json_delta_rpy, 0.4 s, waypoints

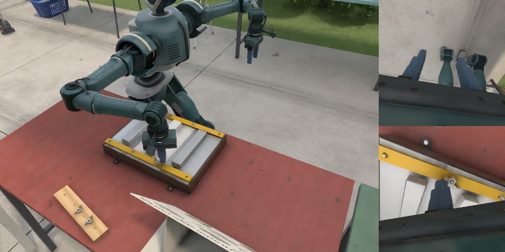R 347 -486 89, -1 1 -100, -83 -56 0, 0. L 386 235 144, 1 0 -100, -4 -100 0, 57. Base. Camera 814 -999 842, -42 62 -66, 85 52 -5

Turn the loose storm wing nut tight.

{"right": {"position": {"x": -19.7, "y": -28.2, "z": -0.1}, "rotation": {"roll": -0.2, "pitch": 0.0, "yaw": 14.1}}, "left": {"position": {"x": 0.0, "y": 0.1, "z": 0.1}, "rotation": {"roll": 0.1, "pitch": 0.9, "yaw": 0.0}}, "base": {"forward": 0.1, "left": -0.1, "turn_left": 0.0}}
